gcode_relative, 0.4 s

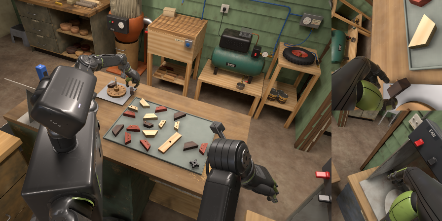R 488 -198 431, 0 0 -100, 100 0 0, 96, tips 15 -12 123, 21 106 124, 4 106 125, -13 107 122, -28 104 102. L 259 786 67, -20 20 -96, -98 -1 21, 19, tips 15 -23 125, 15 -70 126, 6 -44 74, -10 -41 66, -21 -39 60. Base. Camera 185 -458 991, 18 72 -67, 98 -19 7

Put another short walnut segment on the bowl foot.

T1 G91 G1 X1.1 Y0.2 Z-0.4
T2 G91 G1 X0.9 Y-0.1 Z-0.6 A0.0 B0.0 C0.0 S18.8
